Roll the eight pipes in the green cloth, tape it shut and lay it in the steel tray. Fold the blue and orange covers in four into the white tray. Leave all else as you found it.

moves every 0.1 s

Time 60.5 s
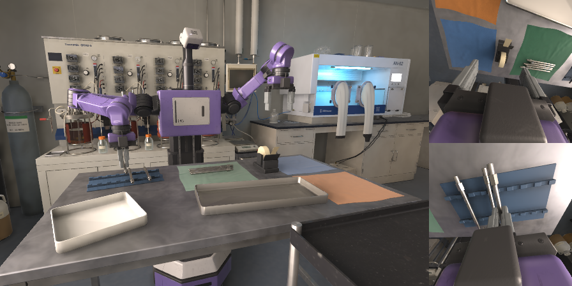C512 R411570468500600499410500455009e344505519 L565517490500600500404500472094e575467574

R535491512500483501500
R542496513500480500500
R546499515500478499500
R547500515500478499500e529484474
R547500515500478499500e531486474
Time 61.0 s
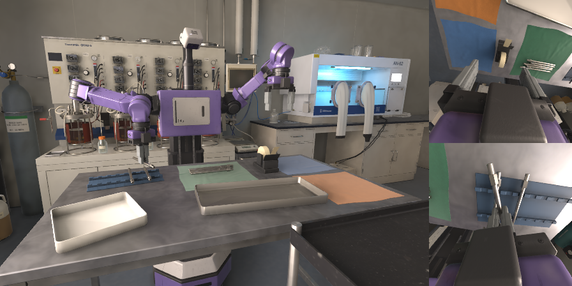C512 R427568473500600499426499433009e353497510 L565517490500600500404500472094e575467574

R547500515500478500500e533488474
R547500515500477500500
R547500515500477500500
R547500515500477499500
R547500515501478499500e539494480
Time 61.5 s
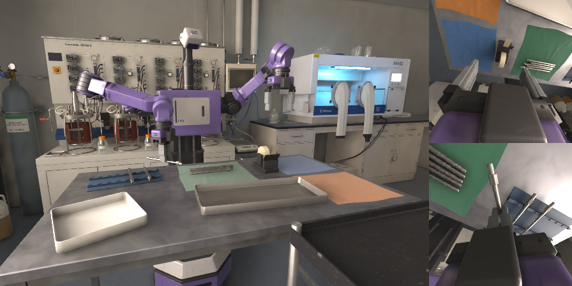C512 R449569480499600499455499411009e369491499 L565517490500600500404500472094e575467574

R547500515500478499500e540497481
R547500515500478499500e542498483
R547500515500477500500e543501484
R547500515500477500500
R547500515500477500500
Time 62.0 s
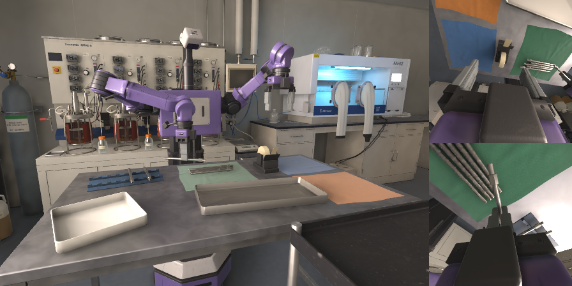C512 R469569486499600500487500401009e387490491 L565517490500600500404500472094e575467574

R547500515500478499500
R546500515500478499500e543506493
R545501514500479499500e543508495
R542502513500480499500e540511496
R535507510500483500500
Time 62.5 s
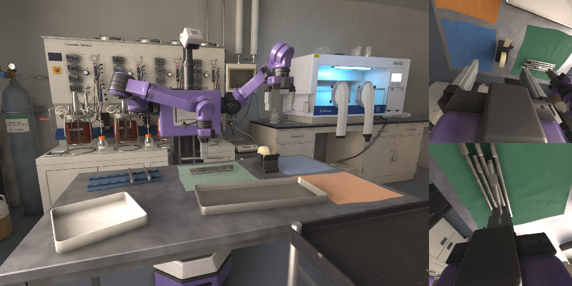C512 R489569492499600500519500402009e406492488 L565517490500600500404500472094e575467574

R525512508500487500500
R514519504
R506522502500497499500
R501522500
R500518500
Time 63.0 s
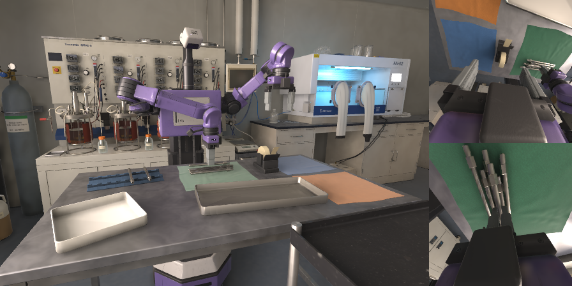C512 R494577494500600500528500404009e414497487 L565517490500600500404500472094e575467574

R500513500e501510498
R500508500
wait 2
R500500500
hold
R500500500
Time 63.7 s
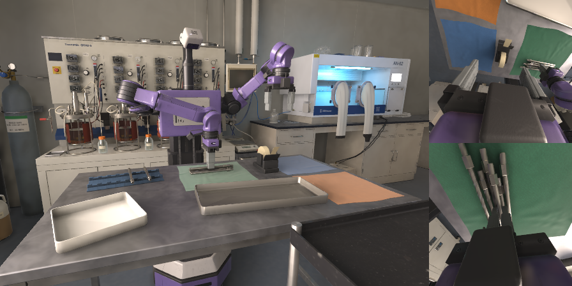C512 R494580494500600500528500404009e414500487 L565517490500600500404500472094e575467574

R500500500500500500510
R499500500500500500509
hold
hold
R500500500
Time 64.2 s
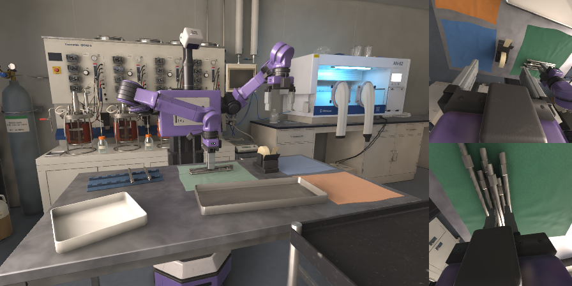C512 R494580494500600500528500404018e414500487 L565517490500600500404500472094e575467574

hold
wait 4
R500494500
R500488500
R499478500
R497474500500501500500
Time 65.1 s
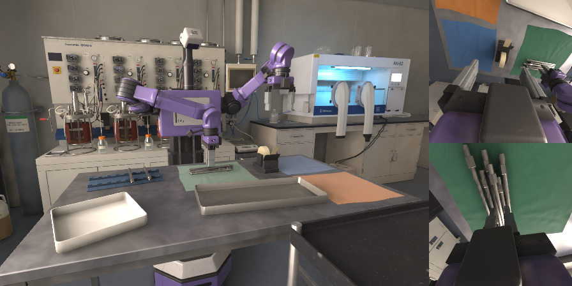C512 R494576494500600500528500404018e414498487 L565517490500600500404500472094e575467574

R492473498500504500500e489485503
R485478496500508500500e483488502
R476486492500513500500
R468492490500517500500
R462497488500520500500
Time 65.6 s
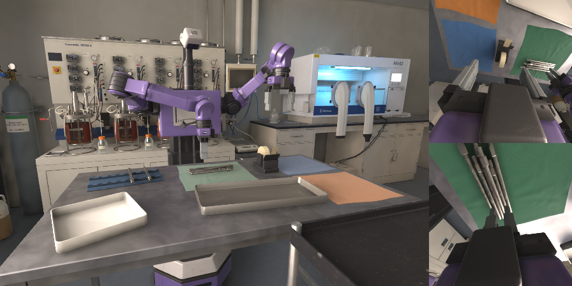C512 R485568491500600500512500401018e406492488 L565517490500600500404500472094e575467574

R459499488500521500503e461494504
R458500487500522501500e460496505
R458500487500522501500e461498507
R458500487500522501500
R459500487500521500500
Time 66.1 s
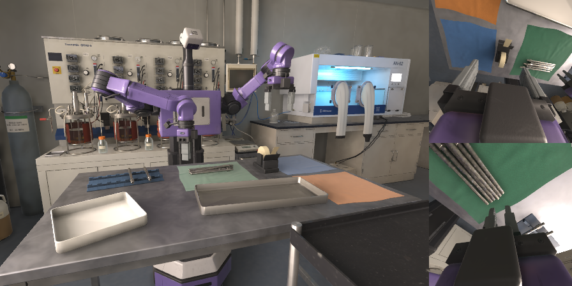C512 R467568486500600499479499402021e389490491 L565517490500600500404500472094e575468574

R459500488500521500500
R458500488500522500500e462501514
R458500488501522500500e463504515
R458500487501522501500e463506516
R459500486500522501500
